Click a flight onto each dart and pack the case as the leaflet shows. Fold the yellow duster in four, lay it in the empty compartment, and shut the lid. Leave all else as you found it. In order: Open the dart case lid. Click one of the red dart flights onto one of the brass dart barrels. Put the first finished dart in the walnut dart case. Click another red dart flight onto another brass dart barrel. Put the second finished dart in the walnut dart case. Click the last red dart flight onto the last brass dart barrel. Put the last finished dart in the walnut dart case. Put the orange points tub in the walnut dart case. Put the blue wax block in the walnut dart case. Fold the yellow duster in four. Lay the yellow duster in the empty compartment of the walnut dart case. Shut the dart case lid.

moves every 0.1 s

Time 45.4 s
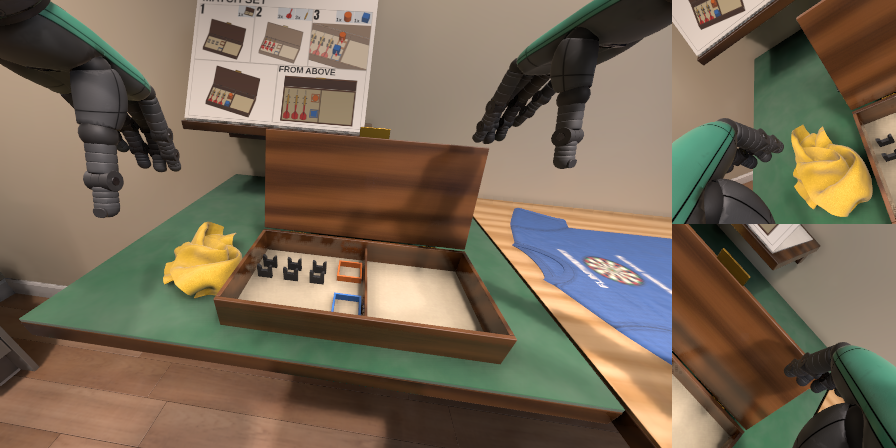C530 R553511323499600500485500599096t515488623i521606624m504606625r487607622l472604602e613511258 L451523309501600500515500401096t515512623i521394624m504394625r487393622l472396602e389509243 E490508

hold
Lm500502500
Li498500500m500519499r500511501l500502501
Li496500500m500544485r500542494l502524507
Li495500500m501554462r502563467l506554496
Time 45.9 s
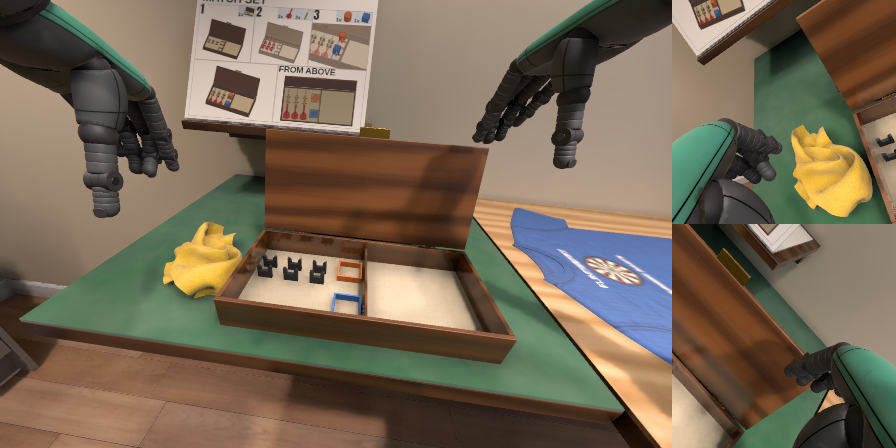C530 R553511323499600500485500599096t515488623i521606624m504606625r487607622l472604602e613511258 L451523309501600500515500401085t515512623i518395624m504429617r487424620l473412608e389509243 E490508

Lm502540457r503550448l507560468
Li498500500m502517470l505537455
Lm501504488l501510466
Lm500501494l500500486
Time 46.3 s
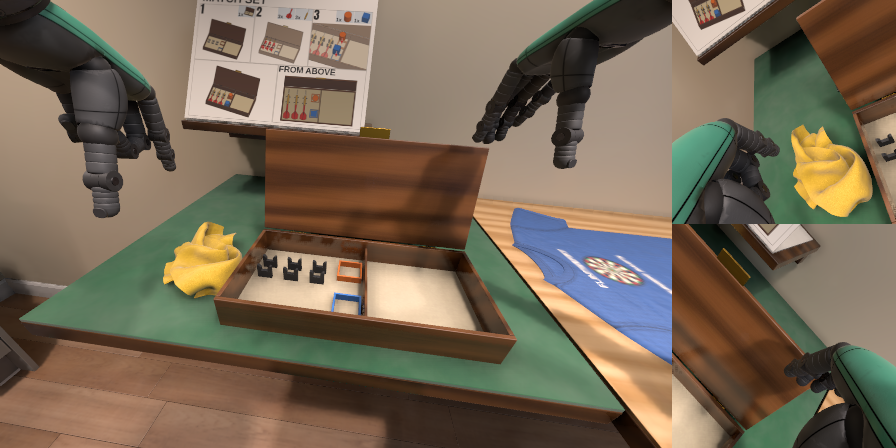C530 R553511323499600500485500599096t515488623i521606624m504606625r487607622l472604602e613511258 L451523309501600500515500401072t515512623i515395624m506456579r490461571l478462564e389509243 E490508

Lm500500495r500499495l500499494
Rm500498500
Ri498500500m500481499r500489501l500498501
Ri496500500m500456485r500458494l502476507
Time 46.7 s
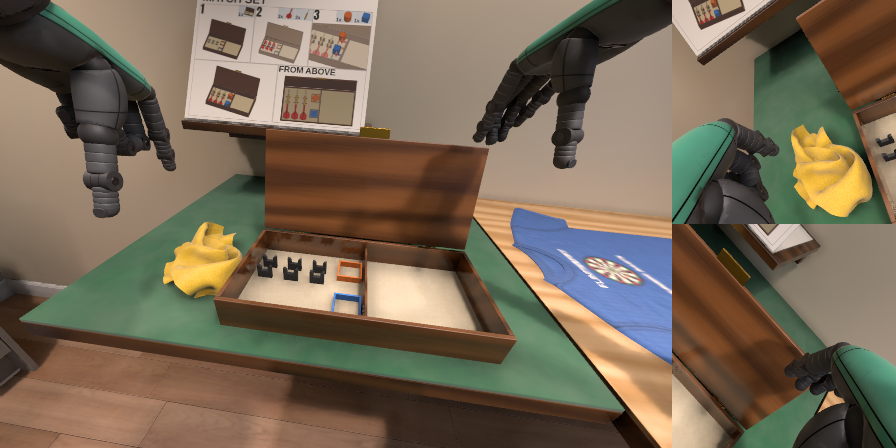C530 R553511323499600500485500599096t515488623i520606624m504593625r487599622l472602604e613511258 L451523309501600500515500401072t515512623i515394624m506456574r490460566l479461560e389509243 E490508

Ri495500500m502445462r502437467l506446496
Rm502460457r503451448l507440468
Ri498500500m502484470l505463455
Rm501496487l501490465
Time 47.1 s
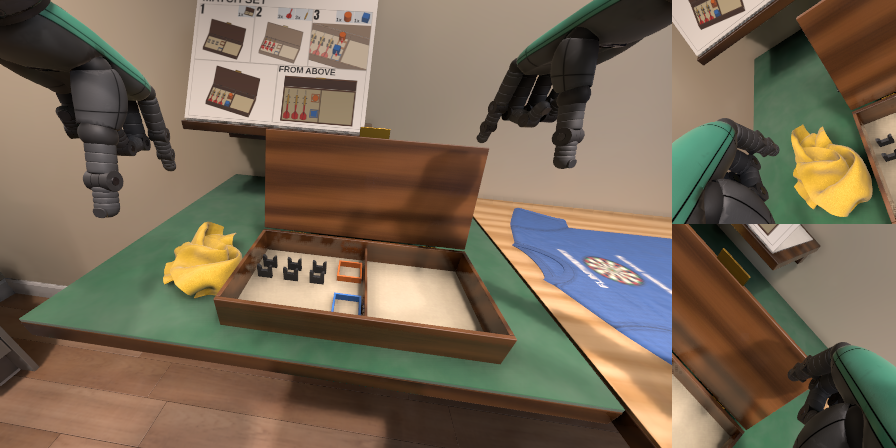C530 R553511323499600500485500599072t515488623i516605624m506544580r490540572l479538570e613511258 L451523309501600500515500401072t515512623i515394624m506456574r490460566l479461560e389509243 E490508

Rm500499494l500500486
Rm500500496r500500495l500501494
R500498499m500500497 L500498499
R500494499e499498501 L500494499e501499502
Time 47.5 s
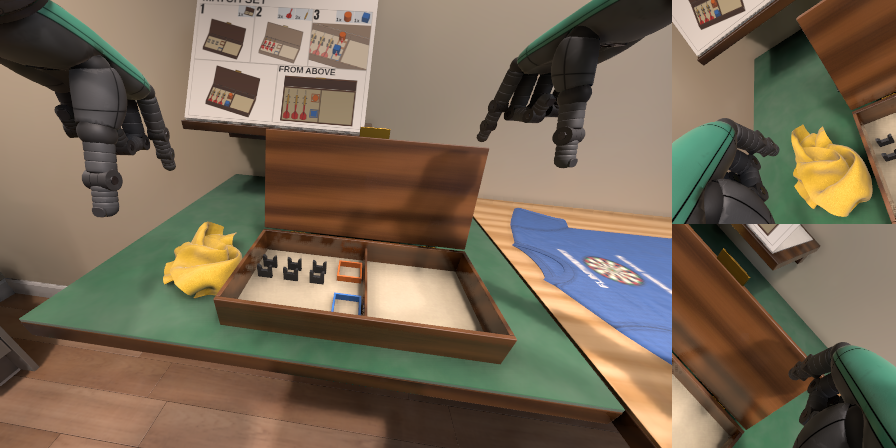C530 R553510323499600499485500599072t515488623i515606624m506544575r490540567l479539560e613511258 L451522309501600500515500401072t515512623i515394624m506456574r490460566l479461560e389509243 E490508

R500489498e499494501 L500489498e502498503
R500486498501500500500e500490500 L500486498501500500500e502493501
R501483498e500485498 L501483498e502488499
R501480498e500480496 L501480498e503483498
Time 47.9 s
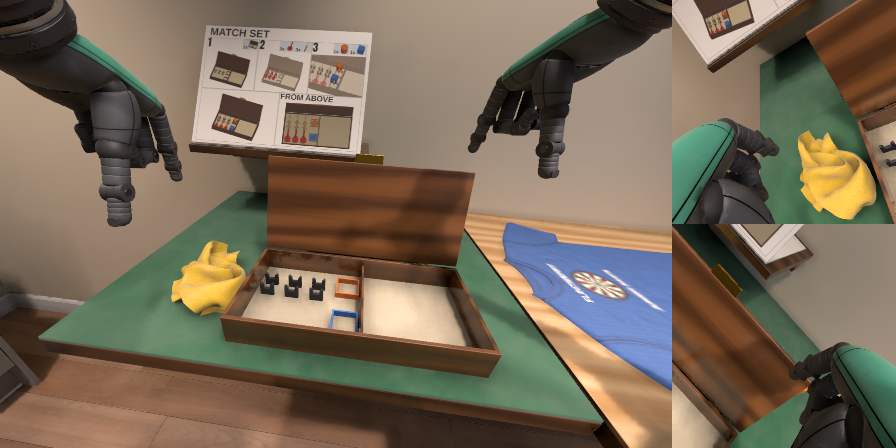C527 R552513327499600500485499599072t515488623i515606624m506543574r490540566l479539560e611516263 L450524313501600501515501401072t515512623i515394624m506456574r490460566l479461560e389516248 E490508

R500477499e499477496 L500478499e504481497
R500474499e498475496 L500474500e504479497
R500472499e497475498 L500472500e505479498
R500474500e497475497 L500474500e505479497
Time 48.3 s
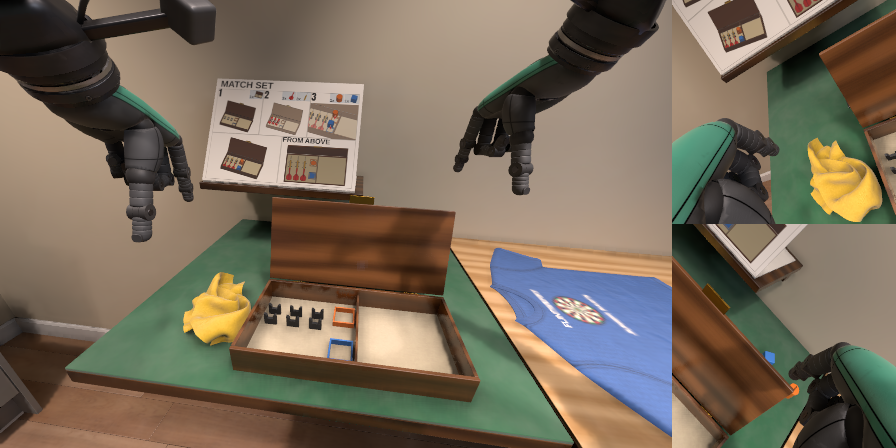C524 R551515334499600500485500599072t515488623i515606624m506543574r490540566l479539560e609520269 L449527320501600501515501401072t515512623i515394624m506456574r490460566l479461560e390521254 E490508

R499476500e498476495 L500476500501500500500e503478496
R500481500501500500500e499480495 L500482499e502482496
R500485500e500484497 L500485500e502486497
R500481501e499481497 L500481501e504482497
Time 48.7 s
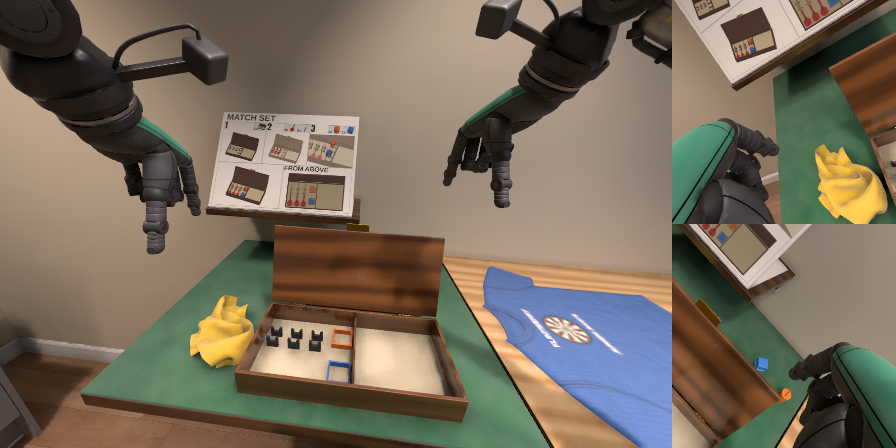C521 R550518339499600501485499599072t515488623i515606624m506543574r490540566l479539560e608522272 L448530325500600501515501401072t515512623i515394624m506456574r490460566l479461560e391524257 E490508

R500478500e498476496 L500477500e504478495
R500479499e499477495 L500479499e503479495
R500480499e498478496 L500480499e504481497
R500483500e499481496 L500483500e503483497
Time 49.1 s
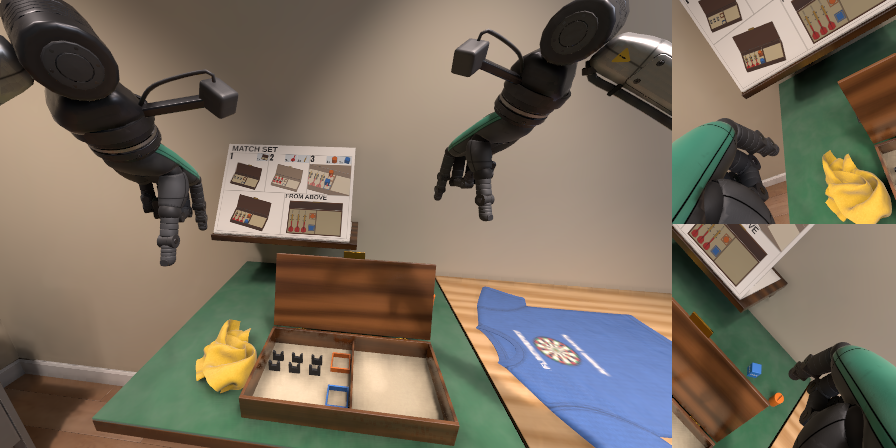C518 R549520345499600501485499599072t515488623i515606624m506543574r490540566l479539560e606523276 L447532331500600501515501401072t515512623i515394624m506456574r490460566l479461560e391526261 E490508

R500484501e499483497 L500484501e503485498
R500481501e498481498 L500482501e504483497
R500478500e498478497 L500479500e504480497
R500479499e499477496 L500479499e503479496
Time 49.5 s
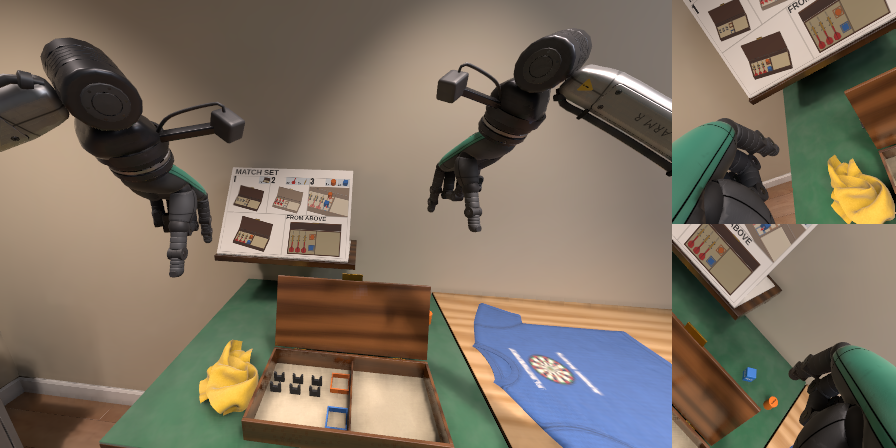C516 R548523350499600501485499599072t515488623i515606624m506543574r490540566l479539560e604526280 L447535336500600501515501401072t515512623i515394624m506456574r490460566l479461560e392530264 E490508

R500479499e498477497 L500478499500500500500e503479497
R500478500e497477498 L500478500e504479498
R499479501e498478497 L500479501e504481498
R499481501e498479497 L500481501e503482498
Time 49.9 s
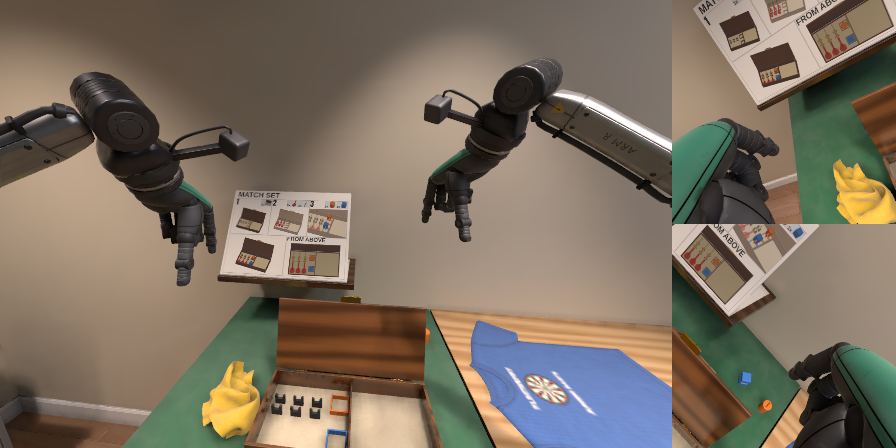C513 R548525354499600501485499599072t515488623i515606624m506543574r490540566l479539560e603527283 L446536340500600501515501401072t515512623i515394624m506456574r490460566l479461560e393532267 E490508

R500483500499500500500e498482498 L500484500e503484498
R500483500e498483499 L500484500e503485499
R500481500e499480498 L500480500500500500500e503482498
R500478500e499478497 L500478500e504480499
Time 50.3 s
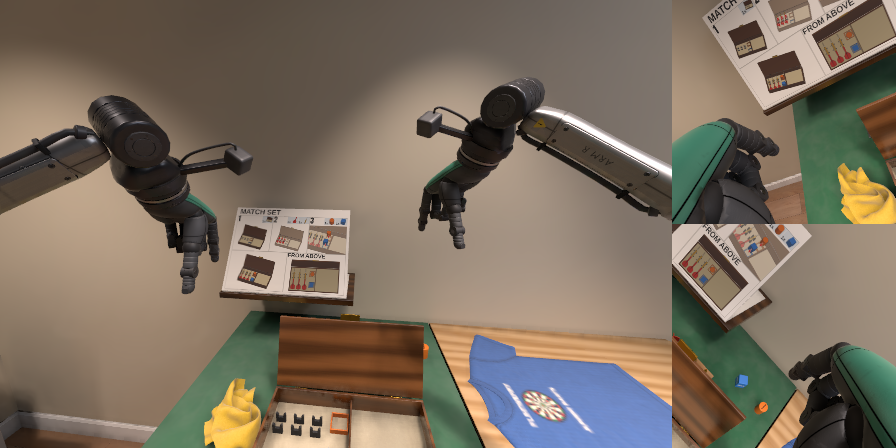C512 R547526358499600500485500599072t515488623i515606624m506543574r490540566l479539560e601528286 L445538344500600501515501401072t515512623i515394624m506456574r490460566l479461560e394534270 E490508

R500478500e498479498 L500478500e504481499
R500481501e499481499 L500482500e503483499
R500480501e499480499 L500480500e503482499
R500478501e498478499 L500478501e504481500
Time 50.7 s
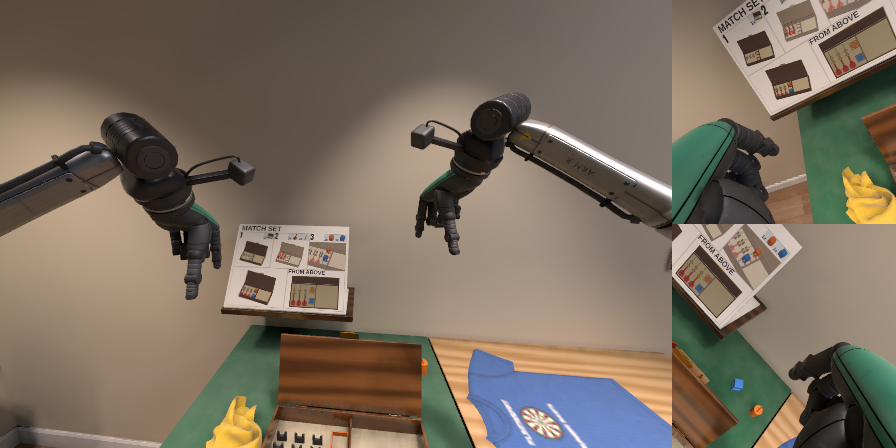C510 R547527361499600500485500599072t515488623i515606624m506543574r490540566l479539560e600529288 L445539347500600501515501401072t515512623i515394624m506456574r490460566l479461560e395536273 E490508

R500479500e499479499 L500479500e504482500
R500480500e499480499 L500480500499500500500e503483500
R499479500e499479499 L500479500e503482500
R499481500e499480499 L500481500e503484500
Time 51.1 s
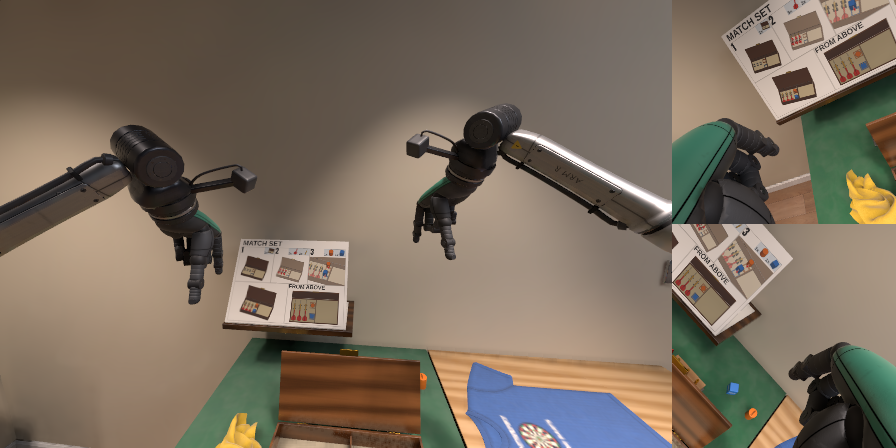C509 R546528363499600500485500599072t515488623i515606624m506543574r490540566l479539560e599530290 L445540349500600500515500401072t515512623i515394624m506456574r490460566l479461560e396538275 E490508

R500484501e499484500 L500484501e502488501
R500488501e501486500 L500488501e502490501
R500491500e501489500 L500491500e502494500
R501495500 L500495500e502500502
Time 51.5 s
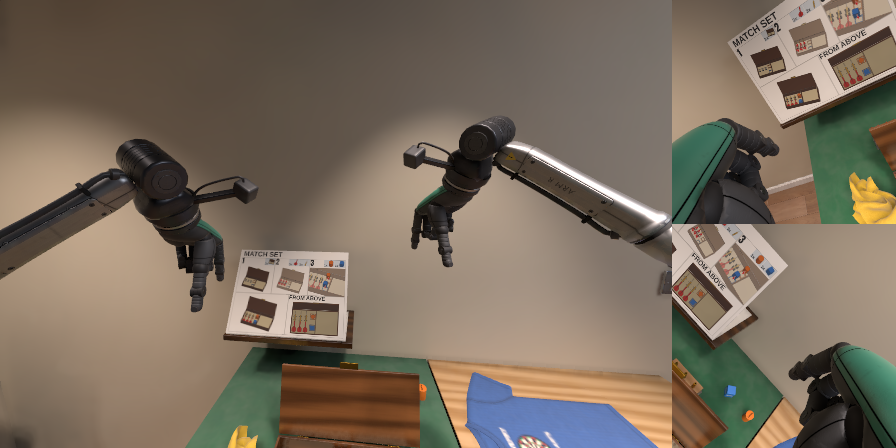C509 R546531365499600500485500599072t515488623i515606624m506543574r490540566l479539560e599531291 L444543351500600500515500401072t515512623i515394624m506456574r490460566l479461560e397541276 E490508

hold
hold
hold
hold
hold
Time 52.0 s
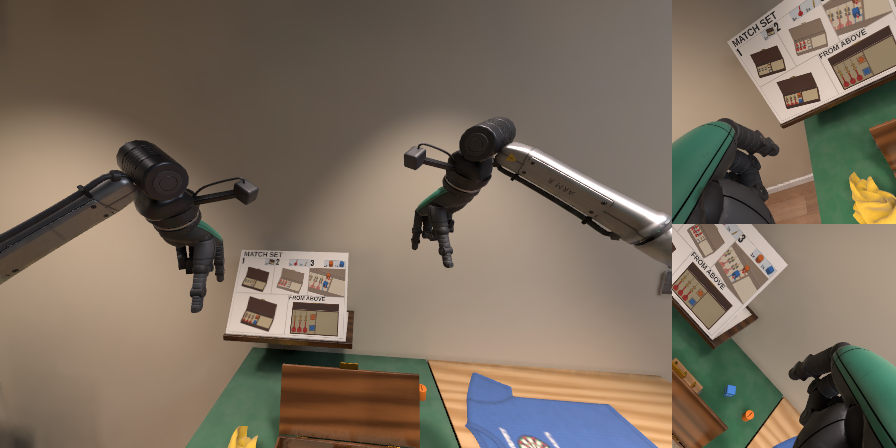C509 R546531365499600500485500599072t515488623i515606624m506543574r490540566l479539560e599531290 L444543351500600500515500401072t515512623i515394624m506456574r490460566l479461560e397542277 E490508

B500501498
B502504491
B505509479
B509515466
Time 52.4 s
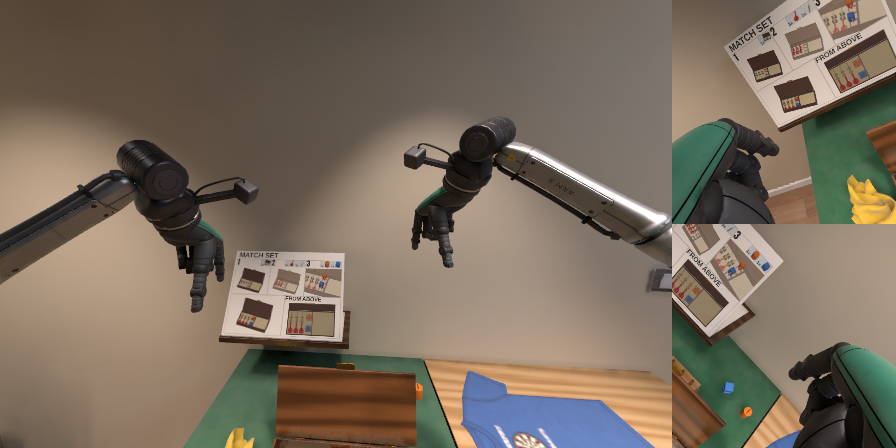C509 R546531365499600500485500599072t515488623i515606624m506543574r490540566l479539560e598531291 L444543351500600500515500401072t515512623i515394624m506456574r490460566l479461560e396542278 E490508

B512520455
B514524445
L497500501 B517527436
R499499500 B519530429
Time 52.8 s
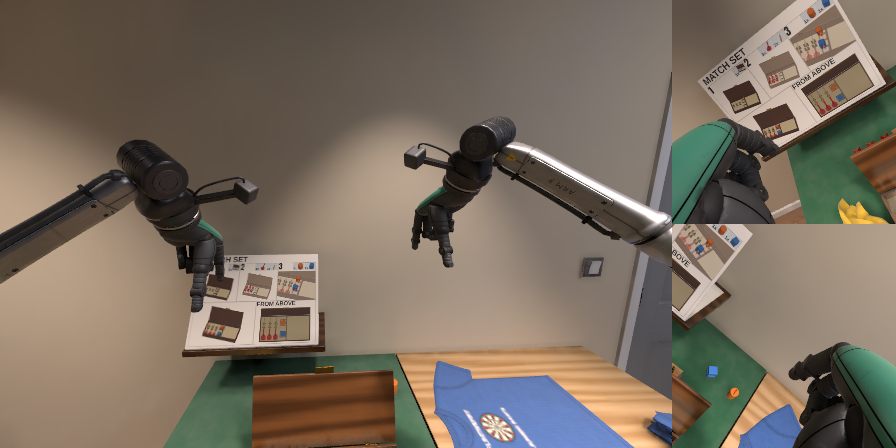C509 R546531365499600500485500599072t515488623i515606624m506543574r490540566l479539560e599531291 L444543351500600500515500401072t515512623i515394624m506456574r490460566l479461560e397542277 E490508

B520531425
B520532423
B521532423
B520532424
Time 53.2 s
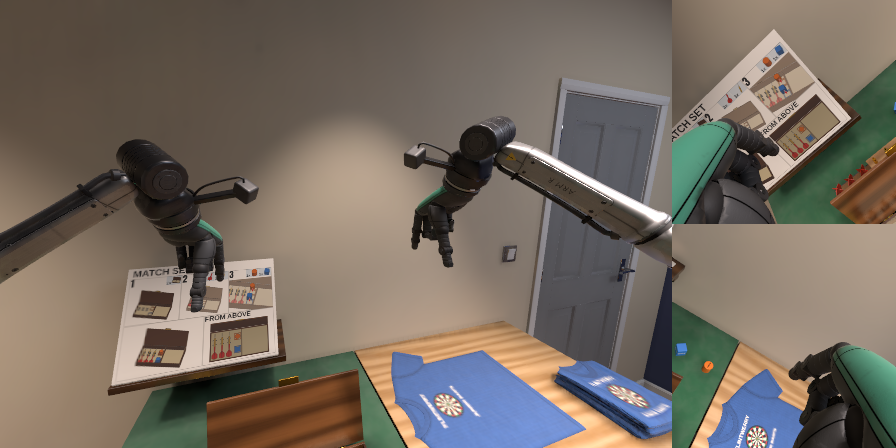C509 R546531365499600500485500599072t515488623i515606624m506543574r490540566l479539560e599531291 L444543351500600500515500401072t515512623i515394624m506456574r490460566l479461560e397542277 E490508

B519530428
B517528434
B515524443
B512520452
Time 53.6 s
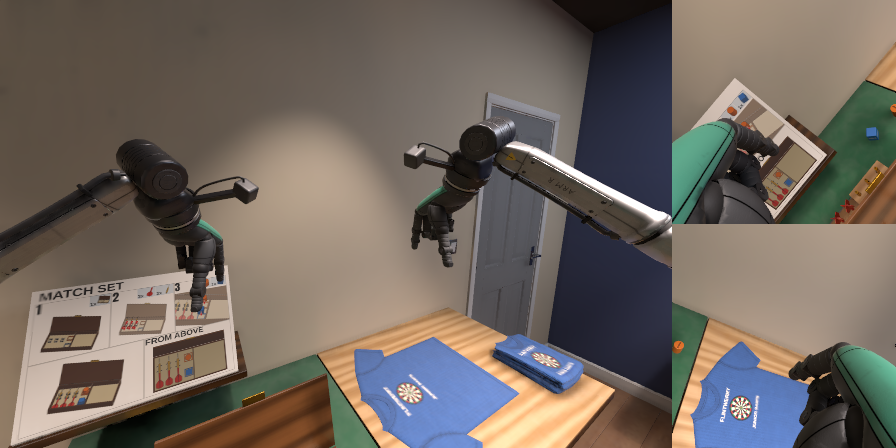C509 R546531365499600500485500599072t515488623i515606624m506543574r490540566l479539560e600531291 L444543351500600500515500401072t515512623i515394624m506456574r490460566l479461560e398542277 E490508

B509516463
B506511475
B503505488
hold
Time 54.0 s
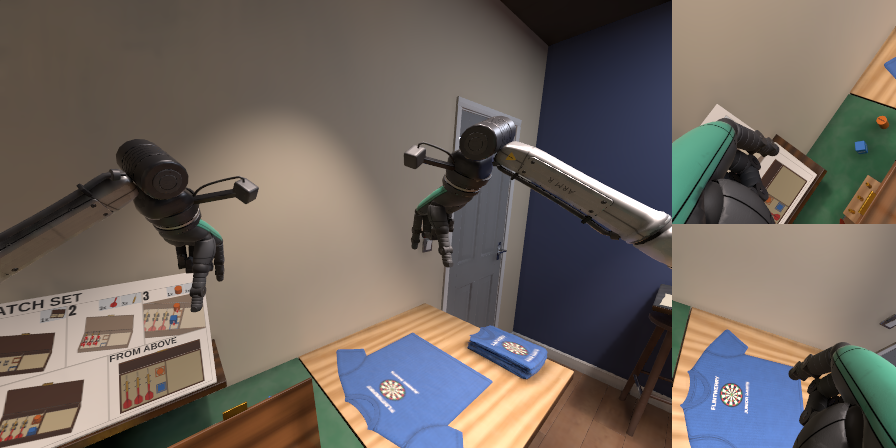C509 R546531365499600500485500599072t515488623i515606624m506543574r490540566l479539560e600531290 L444543351500600500515500401072t515512623i515394624m506456574r490460566l479461560e398542277 E490508

hold
hold
hold
hold
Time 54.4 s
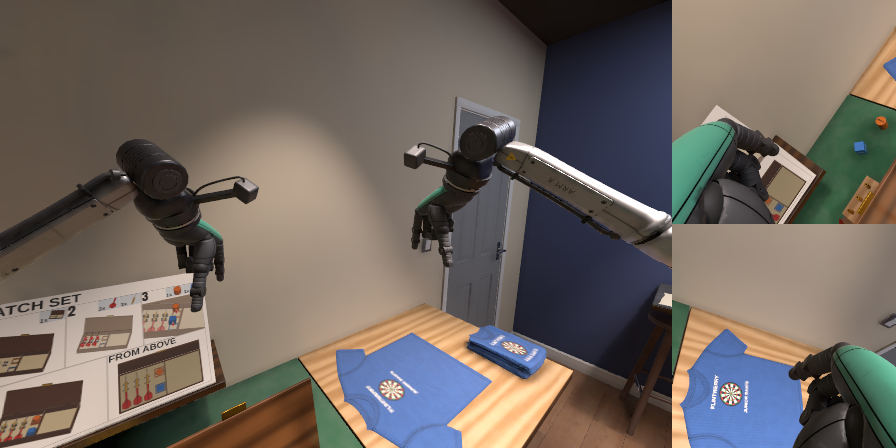C509 R546531365499600500485500599072t515488623i515606624m506543574r490540566l479539560e599531291 L444543351500600500515500401072t515512623i515394624m506456574r490460566l479461560e397542277 E490508

hold
E507511
E524537
E547571
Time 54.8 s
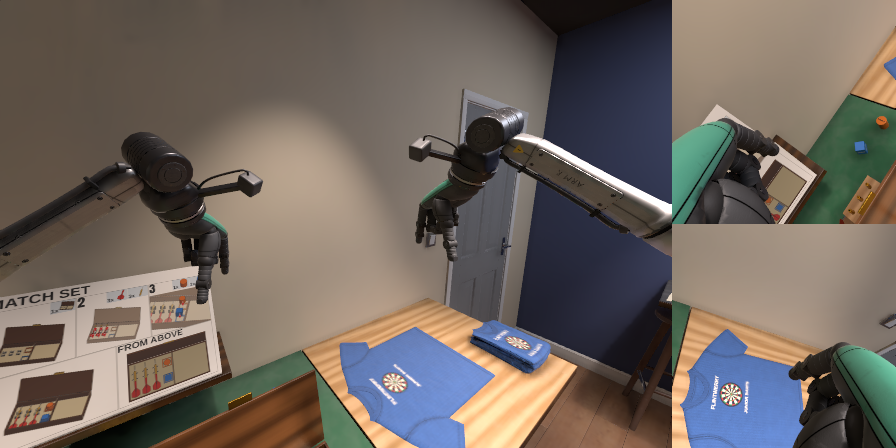C511 R550530363499600500488500599072t515488623i515606624m506543574r490540566l479539560e601530288 L448542352500600500512500401072t515512623i515394624m506456574r490460566l479461560e399541280 E492511

E568603
E582625
E587633
E582625
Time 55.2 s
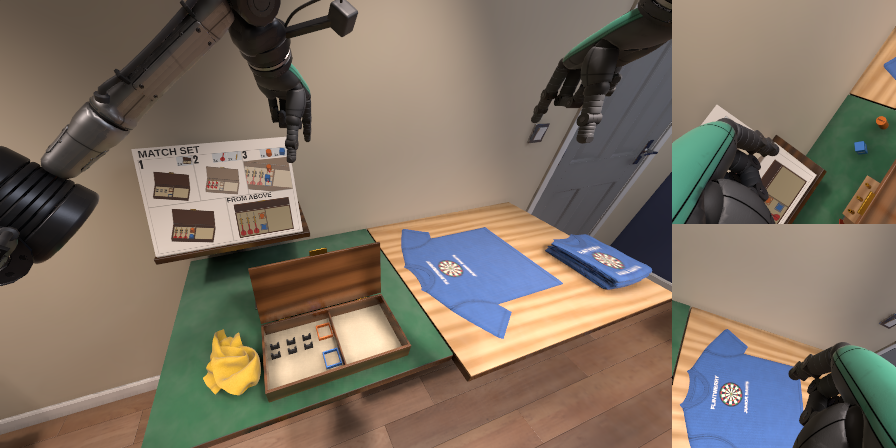C535 R584520347499600500514500599072t515488623i515606624m506543574r490540566l479539560e613520261 L482532362500600500486500401072t515512623i515394624m506456574r490460566l479461560e416531305 E507534

E566601
E543565
hold
hold
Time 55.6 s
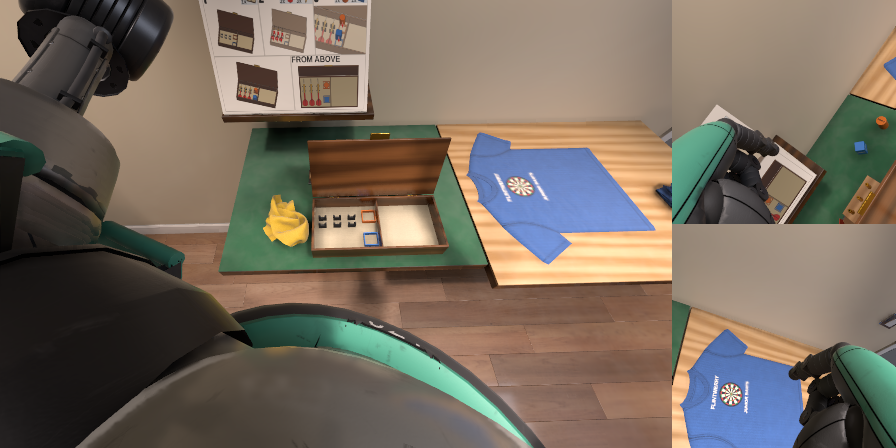C559 R612512326499600500539500592072t515488623i515606624m506543574r490540566l479539560e618512235 L519524367500600500460500408072t515512623i515394624m506456574r490460566l479461560e440523330 E523559

hold
hold
hold
hold
R491512508500498500500t500502500i500499500 L495508500500499500500t500498500i500501500
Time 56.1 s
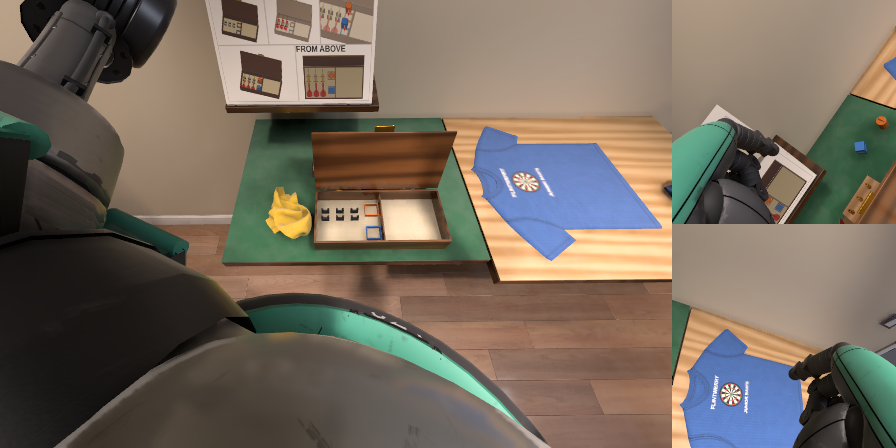C560 R613512325499600501540500592072t515488623i515605624m506543574r490540566l479539560e618512234 L520524367500600500460500408072t515512623i515395624m506456574r490460566l479461560e440523331 E524559

R482525518500496500500t500507502i500493502 L488517501500497500500t500493502i500507502
R475535526500494500500t500512501i500488501 L481528503500495500500t500488501i500512501
R471540530501493500500t500515501i500485501 L476535504500494500500t500485501i500515501
R469543532501493500500i500488500 L472542504500493500500i500512500
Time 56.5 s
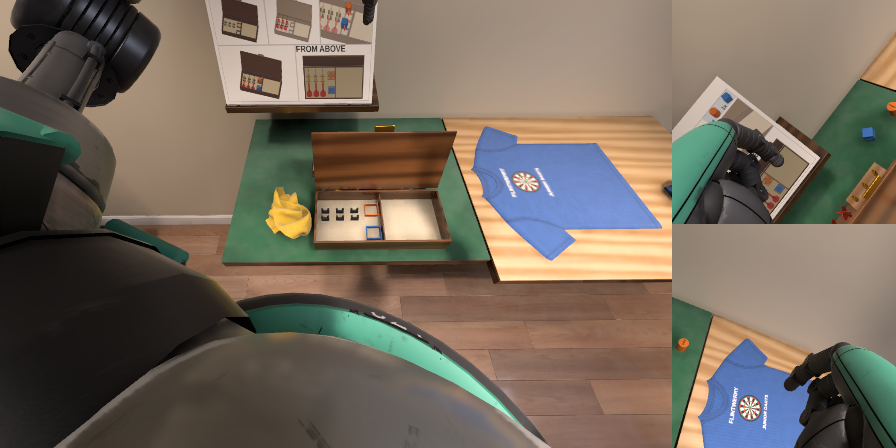C560 R602528336499600501532500595050t515502625i515590625m506543574r490540566l479539560e618516239 L511537368500600500467500406049t515498625i515410625m506456574r490460566l479461560e432529329 E524559

R469543531501493500500t500510500i500488500 L471545503500492500500t500490500i500512500
R470543531501493500500t500511500i500488500 L470546502500490500500t500489500i500512500
R470543531501493500500t500511500i500488500 L471546501500490500500t500489500i500512500e467513485
R469543531501493500500t500510500i500488500 L471547501500490500500t500490500i500512500
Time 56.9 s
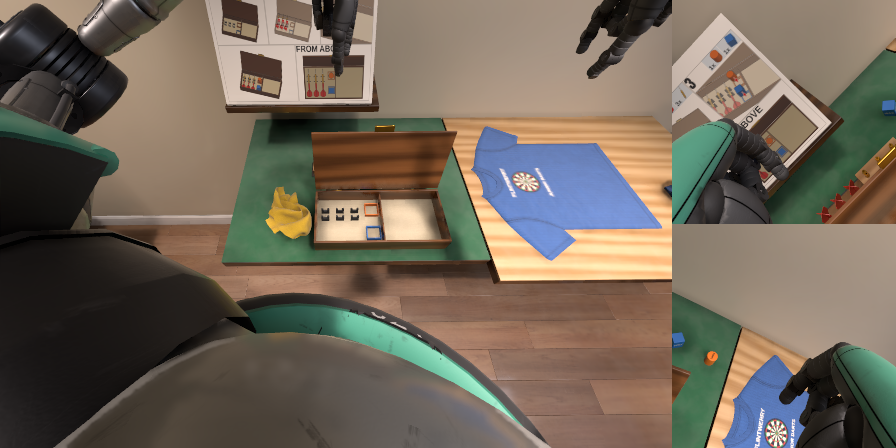C560 R589547350500600501522499598030t515515625i515575626m506543574r490540566l479539560e614523248 L499557369500600501480501402030t515485625i515425626m506456574r490460566l479461560e418537324 E524559

R469543531501493500500t500509500i500495500 L471547502499489500500t500491500i500505500
R470544531501493500500t500509500i500495500 L471547502499490501500t500496500
R470543532502493500500t500505499i500491499r500500499 L472547502500491501500t501486497i502517496m500500499r500500499l500500499
R470544532502493499500t502524492i504471490m500500497r500500498l500500498 L473548502500492500500t500499500i500503500m500500501r499500500
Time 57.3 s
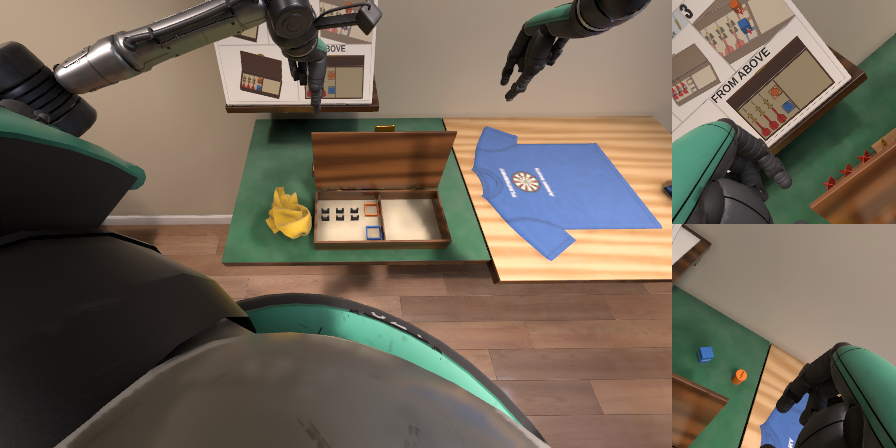C560 R577563361499600502512498599017t515524625i516568625m506543574r490540566l479539560e607530259 L488575370500600500493500400017t515477624i516432625m506457574r490460566l479461560e407542316 E524559

R470543531501493499500t500504499i500496499m500501500r500501500l501500500 L473549502500494500500t500490498i500509498m500499500r500500499
R469543531501493500500t499496501i498510502m500500501r500500501 L474549502500495500500t499503501i498493502m500500501r500500501
R471543531502493500500l500500501 L476549502i499495501l501500500
R477542524502495500500 L477550503500498500500
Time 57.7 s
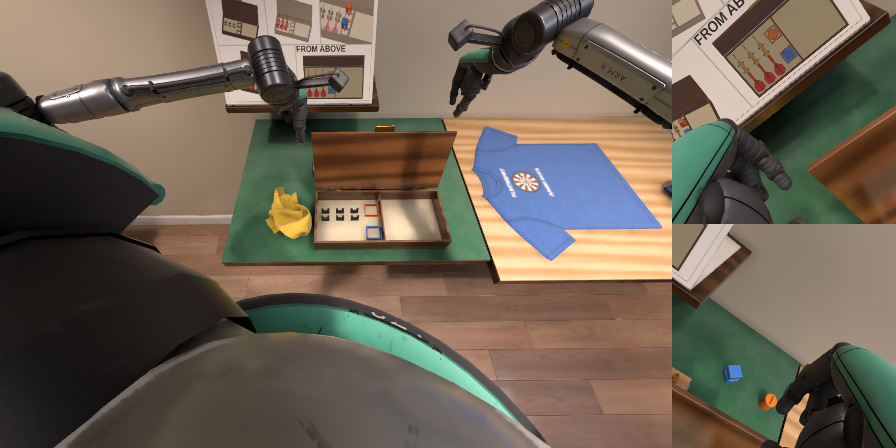C560 R564582375500600503502497600013t515527624i515566625m506544574r490540566l479539560e596537270 L477596371500600500501500400014t515474624i515433625m506456574r490460566l479461559e399544309 E524559

R485540515501497500500 L478549503
R493536505501498500500 L480546502e493502492
R499532498 L482541501r500500499
R501528496 L487531501
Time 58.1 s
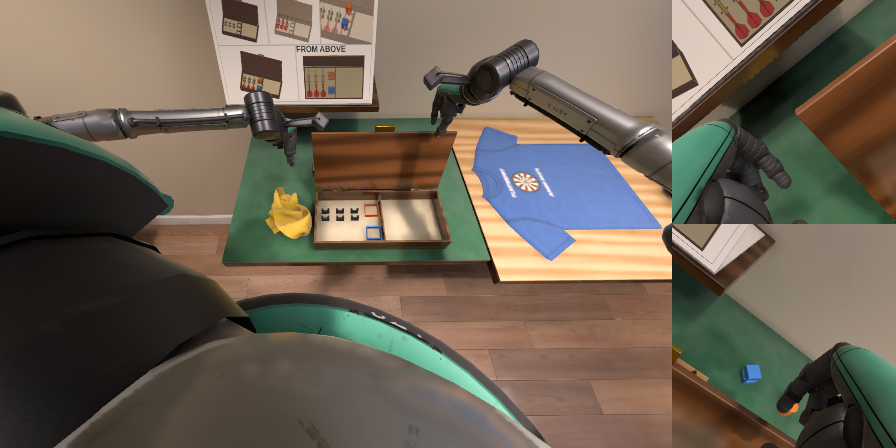C560 R560600378500600503498497600016t515525624i515568625m506543575r490540566l479539560e590544272 L467618372500600500501500400017t515476624i515431626m506457575r490460566l479461559e396546306 E524559

R501523496 L490523500
R500513498 L495511501
L498504500
hold
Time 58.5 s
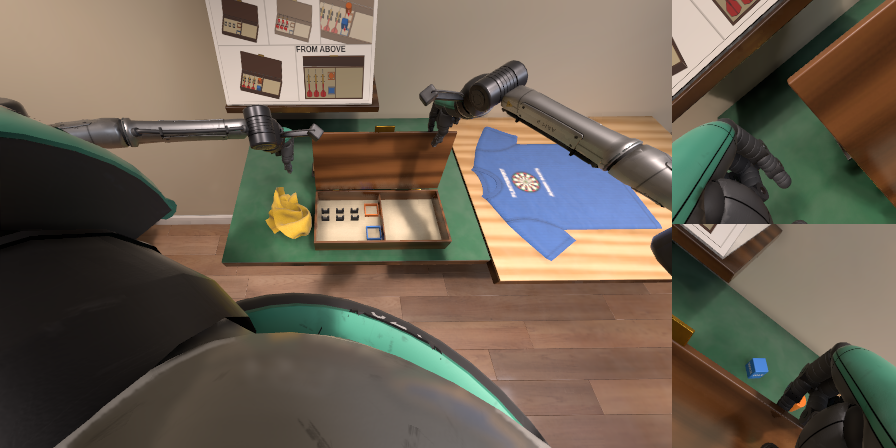C560 R560605377500600504498496600016t515525624i515568625m506543575r490540566l479539560e590547272 L465623372500600500501500400017t515476625i515431626m506457575r490460566l479461559e396547305 E524559

hold
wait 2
L501499500
R501499500 L501498500
hold
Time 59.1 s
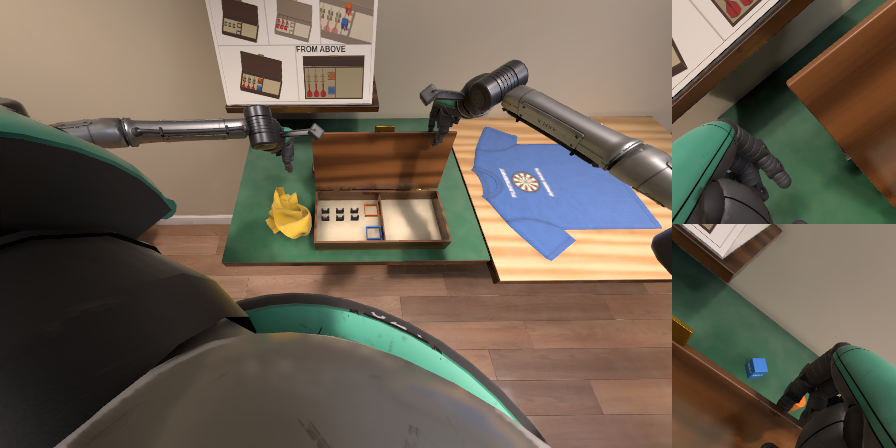C560 R560605377500600504498496600016t515525624i515568625m506543575r490540566l479539560e590546272 L465623372500600500501500400017t515476625i515431626m506457575r490460566l479461559e396547305 E524559

hold
hold
R500488501 L500500500
R499476503
R496466506500502504500
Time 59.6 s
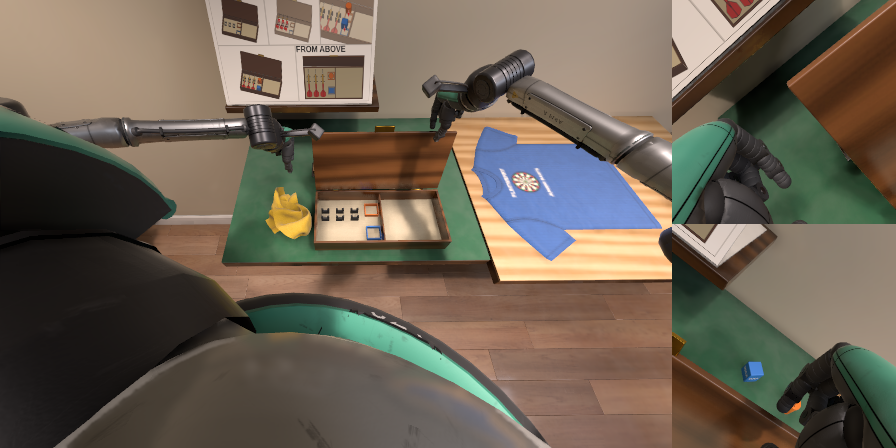C560 R560601378500600504498496600016t515525624i515568625m506543575r490540566l479539560e591544272 L465623372500600500501500400017t515476625i515431626m506457575r490460566l479461559e396547305 E524559

R491462507499504509500
R483464507499506518500
R476470506499509525500
R473476505499511529500
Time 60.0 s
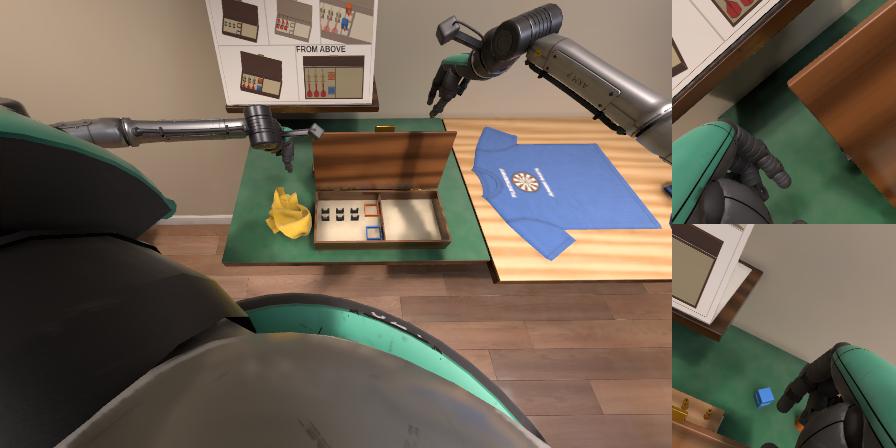C560 R552585381476597504508498600016t515525624i515568625m506543575r490540566l479539560e589541274 L465623372500600500501500400017t515476625i515431626m506457575r490460566l479461559e396547305 E524559

R472477505499511530500
R472477505499511530500
R473478504499511528500
R477482503500509524500
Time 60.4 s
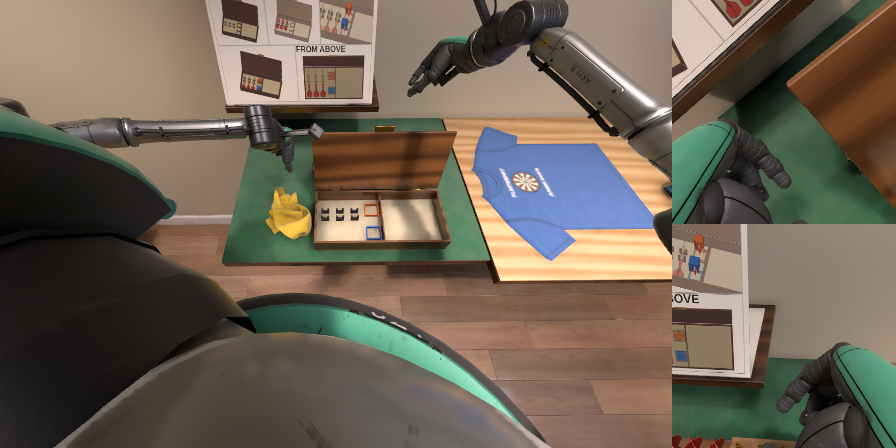C560 R539575383438578510524507597016t515525624i515568625m506543575r490540566l479539560e588545274 L465623372500600500501500400017t515476625i515431626m506457575r490460566l479461559e396547305 E524559

R482487502500506518500
R491492501500503510500
hold
R500500500
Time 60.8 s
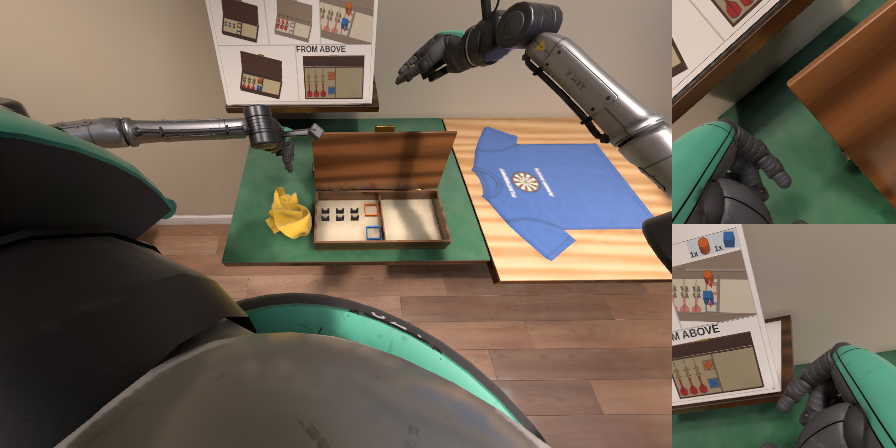C560 R534571384427566514528512595016t515525624i515568625m506543575r490540566l479539560e588547273 L465623372500600500501500400017t515476625i515431626m506457575r490460566l479461559e396547305 E524559

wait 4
R500500500
hold
hold
R499500500500501501500
R497497500499501503500
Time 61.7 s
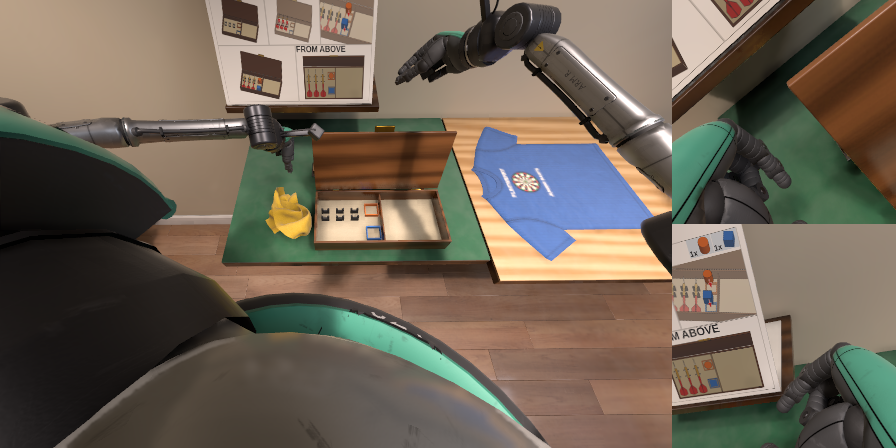C560 R534571384426566514528512595016t515525624i515568625m506543575r490540566l479539560e588547273 L465623372500600500501500400017t515476625i515431626m506457575r490460566l479461559e396547305 E524559

R494492501499502508500
R491486502499504515500e500501501
R488481504498506521500e501500500
R487473505496508527500e501499500
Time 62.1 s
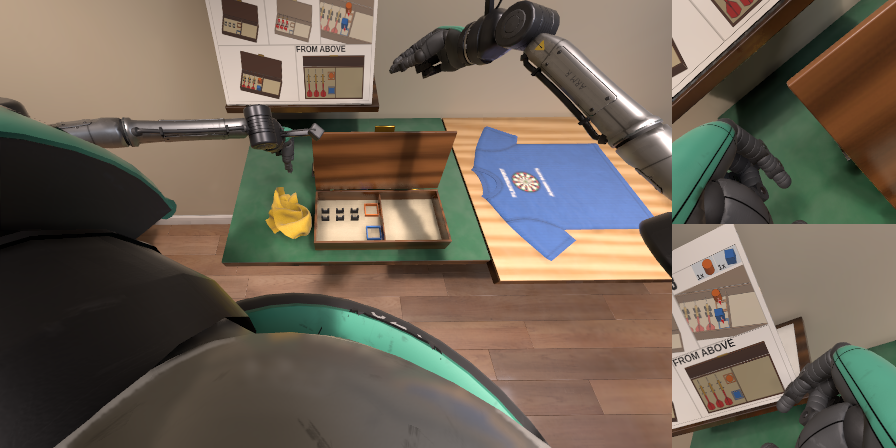C560 R529565385415550517531520593016t515525624i515568625m506543575r490540566l479539560e588547273 L465623372500600500501500400017t515476625i515431626m506457575r490460566l479461559e396547305 E524559

R487467507494509534500e500499500
R490461508493511539500e500499501
R496458510491512544500e501500499
R503455512488513549500e500500500
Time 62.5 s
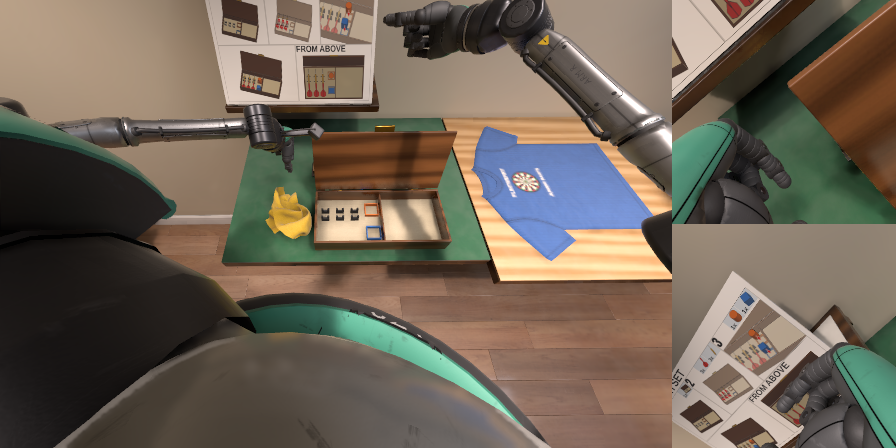C560 R525547390404501529526546585016t515525624i515568625m506543575r490540566l479539560e588547273 L465622372500600500501500400017t515476625i515431626m506457575r490460566l479461559e396547305 E524559

R512456514486513553500e500500500
R522458516484513557500e500500500
R532466517482514560500e501500499
R539475517480514562500e501500500
